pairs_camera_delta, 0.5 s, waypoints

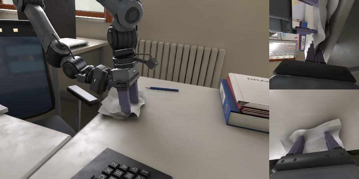R -14 47 637, 10 94 32, -31 33 -89, 69. L -37 5 725, 89 42 -15, -33 85 42, 6. Base. Camera 291, 7 -93 -36

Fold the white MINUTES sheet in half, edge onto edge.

R: position x=+11 y=+5 z=-5 rotation rx=-1.7 ry=+1.0 rz=-3.0 grip=+1 | L: position x=+12 y=+1 z=-3 rotation rx=-0.1 ry=+0.0 rz=+0.0 grip=-6 | base forward=+0 left=+0 turn_left=+0.0
